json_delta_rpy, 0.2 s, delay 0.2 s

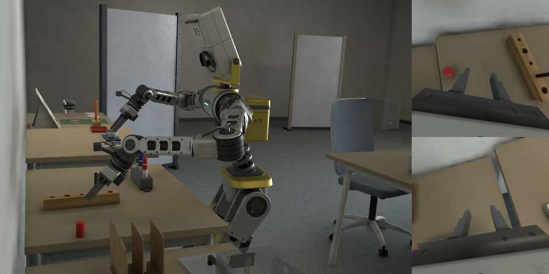R 467 -321 201, 63 11 -77, 17 -99 0, 44. L 527 342 106, 62 -16 -77, -25 -97 0, 46. Base. Camera 447 1745 547, -19 -97 -18, -98 18 4

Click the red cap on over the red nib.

{"left": {"position": {"x": 9.5, "y": 26.3, "z": -14.5}, "rotation": {"roll": -0.1, "pitch": 0.2, "yaw": 3.3}}}
